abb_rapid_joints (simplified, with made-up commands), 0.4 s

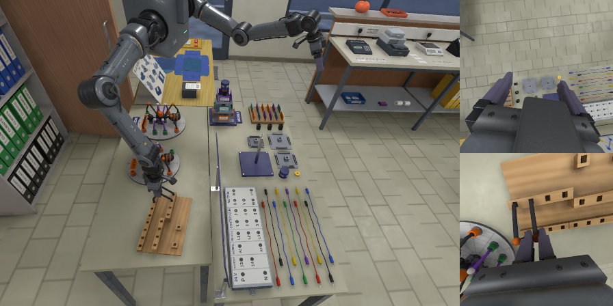R joints -1 85 -65 93 -25 -8 -99, 168 -560 114, 0 0 -100, 18 -98 0, 14. L joints 68 -8 -16 52 -3 -92 21, 775 92 591, 50 6 -87, 4 -100 -5, 94. Torso joints 677. Base. Camera 581 -1140 1133, -11 68 -73, 97 24 8
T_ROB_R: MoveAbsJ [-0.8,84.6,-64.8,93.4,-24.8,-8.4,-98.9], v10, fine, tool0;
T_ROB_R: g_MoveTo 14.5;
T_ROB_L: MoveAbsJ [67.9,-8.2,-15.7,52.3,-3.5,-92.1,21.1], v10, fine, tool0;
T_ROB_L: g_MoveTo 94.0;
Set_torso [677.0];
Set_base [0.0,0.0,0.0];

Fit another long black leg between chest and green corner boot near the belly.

T_ROB_R: MoveAbsJ [-1.0,87.7,-64.7,96.8,-24.8,-8.5,-97.5], v50, fine, tool0;
T_ROB_R: g_MoveTo 0.0;
